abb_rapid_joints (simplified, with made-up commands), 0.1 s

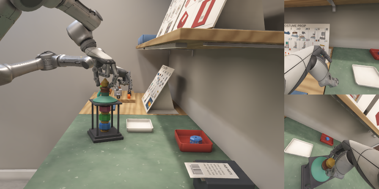R joints 141 51 -119 96 -76 81 -83, 580 -131 227, -1 -1 -100, 77 -64 0, 39, tips 14 23 134, 26 78 135, 7 78 135, -11 43 71. L joints 88 65 -73 103 75 -50 84, 755 151 162, 7 -53 -84, -99 -12 0, 40, tips 12 -12 134, 16 -89 135, 7 -47 80, -11 -43 71. Torso joints 521. Base. Camera 352 -1077 360, 38 91 -18, 93 -38 3
T_ROB_R: MoveAbsJ [141.2,51.4,-118.9,96.2,-76.4,80.5,-82.7], v10, fine, tool0;
T_ROB_R: g_MoveTo 38.9;
T_ROB_R: Set_thumb [14.0,23.1,134.4];
T_ROB_R: Set_index [25.9,78.2,135.1];
T_ROB_R: Set_middle [6.7,78.3,135.3];
T_ROB_R: Set_ring [-10.7,43.4,70.7];
T_ROB_L: MoveAbsJ [87.6,64.9,-72.6,102.8,74.6,-50.2,83.9], v10, fine, tool0;
T_ROB_L: g_MoveTo 40.2;
T_ROB_L: Set_thumb [12.3,-12.1,134.0];
T_ROB_L: Set_index [16.3,-89.4,135.5];
T_ROB_L: Set_middle [6.6,-47.4,80.1];
T_ROB_L: Set_ring [-10.6,-43.2,71.3];
Set_torso [520.5];
Set_base [0.0,0.0,0.0];

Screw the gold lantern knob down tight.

T_ROB_R: MoveAbsJ [138.5,60.5,-114.3,101.8,-80.8,68.6,-104.3], v400, fine, tool0;
T_ROB_R: g_MoveTo 39.1;
T_ROB_R: Set_thumb [14.1,23.3,134.5];
T_ROB_R: Set_index [25.9,78.1,135.1];
T_ROB_R: Set_middle [7.0,78.7,135.3];
T_ROB_R: Set_ring [-10.6,43.4,70.8];
T_ROB_L: g_MoveTo 39.9;
T_ROB_L: Set_thumb [12.8,-12.5,134.1];
T_ROB_L: Set_index [16.8,-89.7,135.5];
T_ROB_L: Set_middle [6.6,-47.4,80.2];
T_ROB_L: Set_ring [-10.6,-43.2,71.4];
